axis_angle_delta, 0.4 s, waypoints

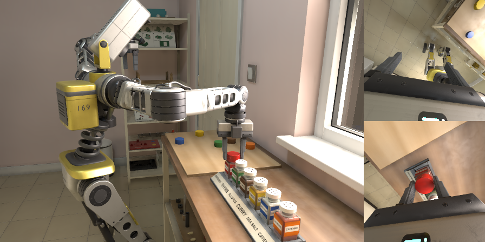R 305 -468 102, 1 1 -100, 82 -58 0, 45. L 280 259 360, 0 0 -100, 0 -100 0, 110. Base. Camera -340 -1083 452, 56 79 -25, 82 -58 0

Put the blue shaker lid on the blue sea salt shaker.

right position: 0.0 0.0 0.4; rotation: 0.02 0.00 -1.00 0.7; gripper: 5.6
left position: 0.0 0.0 0.0
base: 0.0 0.0 0.0
